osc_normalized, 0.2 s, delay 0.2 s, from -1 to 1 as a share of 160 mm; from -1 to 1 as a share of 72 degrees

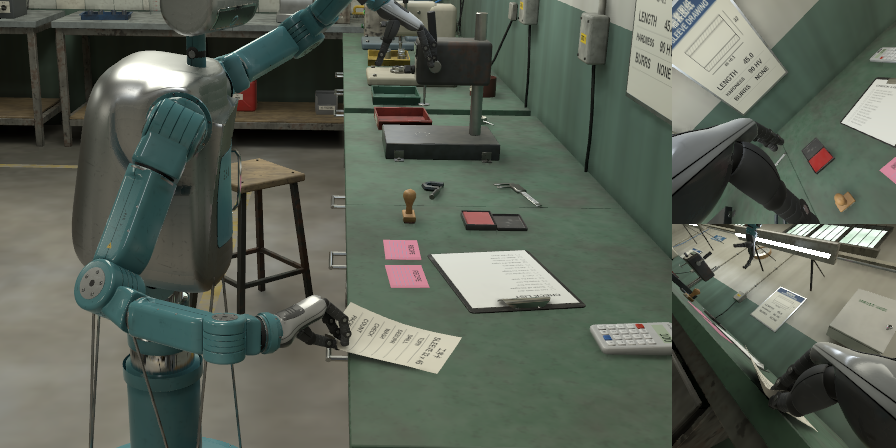R 382 -441 19, 63 38 -67, 58 34 74, 0, tips 16 38 125, 22 49 125, 5 49 126. L 525 255 381, 0 0 -100, -100 0 0, 96, tips 15 12 123, 21 -106 124, 4 -106 125. Camera 374 -1931 705, 0 95 -31, 100 0 2

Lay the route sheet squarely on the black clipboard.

[0.112, 0.010, 0.179, -0.025, 0.032, -0.007, 1.00, 0.000, 0.000, 0.000, 0.000, 0.000, 0.000, 0.000, 0.000, 0.000, 0.000, 0.000, 0.000, 0.000, 0.000, 0.000, -1.00, 0.000, 0.000, 0.000, 0.000, 0.000, 0.000, 0.000, 0.000, 0.000]
